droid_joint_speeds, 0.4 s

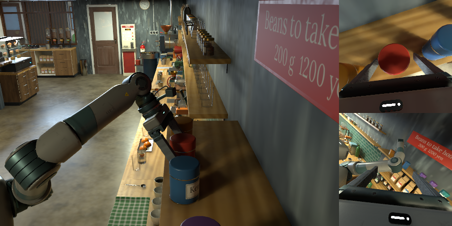R joints 103 38 -19 122 -69 72 12, 340 -75 181, 21 96 -17, 92 -14 36, 128. L joints 127 -16 73 94 77 91 -51, 543 538 35, 45 31 -83, 57 -82 0, 128. Torso joints 946. Camera 1122 -72 476, -68 65 -33, 69 72 -1

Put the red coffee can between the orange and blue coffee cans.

[0.00, 0.00, 0.00, 0.00, 0.00, 0.00, 0.00, 0.00, 0.20, -0.07, -0.23, -0.10, -0.22, 0.30, 0.01, 0.00, 0.000]
